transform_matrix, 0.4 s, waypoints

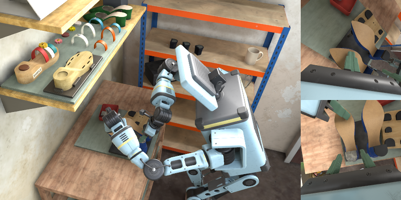R 464 116 163, 45 -6 -89, -13 -99 0, 56. L 595 89 150, -7 -47 -88, -94 -27 22, 0. Base. Camera 374 1098 1283, 5 -75 -66, -99 -12 6
right matrix: 0.884 -0.134 0.448 0.464 -0.121 -0.991 -0.058 0.116 0.451 -0.003 -0.892 0.163; gripper: 0.056
left matrix: 0.341 -0.937 -0.074 0.595 -0.839 -0.268 -0.473 0.089 0.423 0.223 -0.878 0.150; gripper: 0.000
base: 0.000 0.000 0.000

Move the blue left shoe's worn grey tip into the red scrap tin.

right matrix: 0.883 -0.143 0.447 0.470 -0.129 -0.990 -0.062 0.116 0.451 -0.003 -0.893 0.144
left matrix: 0.352 -0.931 -0.093 0.595 -0.847 -0.274 -0.456 0.089 0.399 0.239 -0.885 0.129
